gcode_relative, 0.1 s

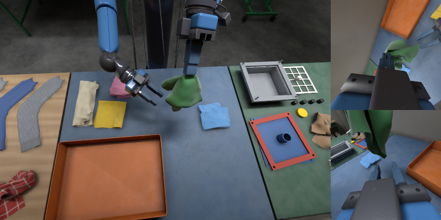R 469 7 178, 49 81 -33, 85 -52 0, 35. L 485 93 383, 69 -6 -73, -71 -28 -65, 2. Base. Camera 738 10 704, -39 5 -92, 0 100 6

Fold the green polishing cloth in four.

T1 G91 G1 X-1.6 Y1.1 Z0.0 A0.0 B0.1 C-1.5 S34.9
T2 G91 G1 X-0.5 Y-1.1 Z-0.2 A0.0 B0.0 C2.1 S0.0
